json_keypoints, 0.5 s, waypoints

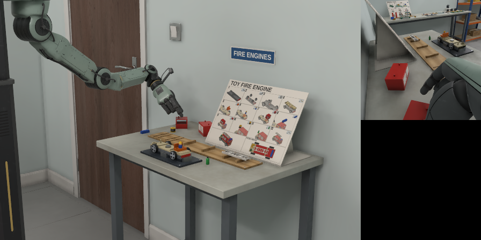R 775 -64 77, 46 -40 -79, -65 -76 1, 44, tips 20 13 149, 19 99 150, 8 52 89, -13 48 79. Base. Camera -821 -1955 648, 63 74 -24, 76 -65 0
{"arm": {"points": [718.8, -15.2, 172.1, 795.4, -39.1, 77.2, 753.8, -88.0, 77.6], "thumb": [19.6, 12.5, 148.6], "index": [19.5, 99.4, 150.2], "middle": [8.3, 52.3, 89.2], "ring": [-13.3, 48.3, 79.2]}, "base": [0.0, 0.0, 0.000]}

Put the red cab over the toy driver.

{"arm": {"points": [718.8, -16.5, 133.6, 795.7, -40.5, 39.0, 753.6, -89.1, 39.0], "thumb": [19.5, 13.0, 148.6], "index": [19.6, 99.3, 150.2], "middle": [8.2, 52.3, 89.0], "ring": [-13.3, 48.3, 79.3]}}
